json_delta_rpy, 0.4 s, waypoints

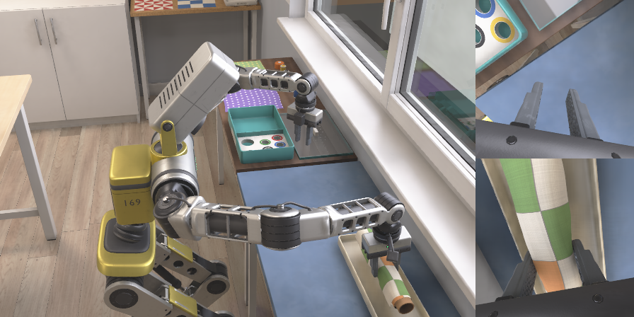R 577 -319 69, 12 0 -99, -99 -2 -12, 45. L 492 244 135, 1 0 -100, 71 -70 1, 31. Base. Camera 77 -1221 1045, 11 83 -55, 99 -13 -1

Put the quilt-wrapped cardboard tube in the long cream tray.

{"right": {"position": {"x": 1.0, "y": -0.6, "z": -29.2}, "grip": 0.32}, "left": {"position": {"x": 0.1, "y": -0.3, "z": 0.1}, "rotation": {"roll": 0.1, "pitch": 0.6, "yaw": 0.1}}}
